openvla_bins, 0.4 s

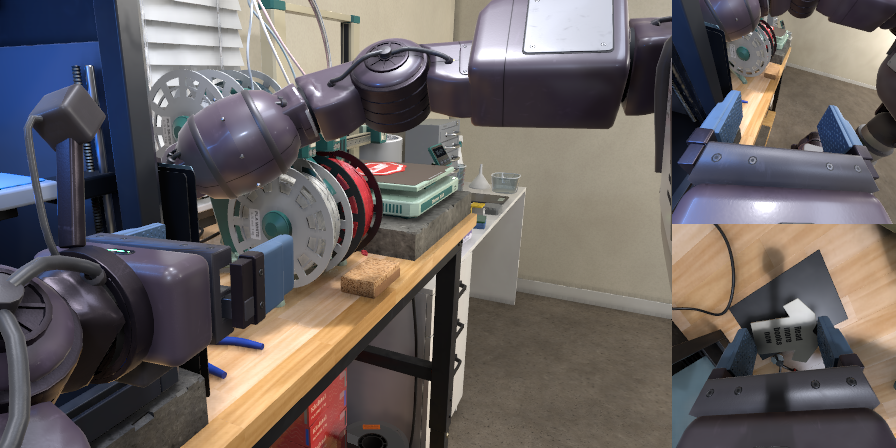R -295 88 776, -29 77 57, 75 -19 63, 76. L -87 24 360, 34 -20 92, 94 8 -34, 94. Camera 1270, -1 -96 -28

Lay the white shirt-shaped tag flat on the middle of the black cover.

122 144 137 128 128 128 173 128 128 128 128 128 128 255
